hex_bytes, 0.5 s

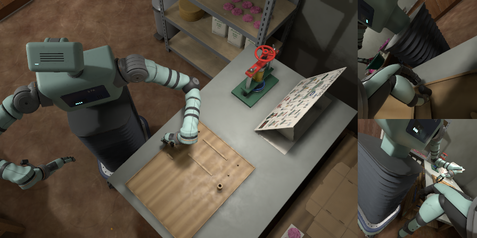R -608 1300 436, -8 96 26, 86 -7 51, 81, tips 13 -10 103, 18 89 104, 3 90 105. L -115 1396 573, 0 100 0, 96 0 -27, 35, tips 13 -16 104, 17 -63 105, 3 -64 105. Base. Camera 1447, -5 89 45, 100 6 0

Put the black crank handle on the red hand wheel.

8008008008008008000008008008008008008008008008008017FC8697FD7E880199A8007F57FE7FE8108018018167FF800800800
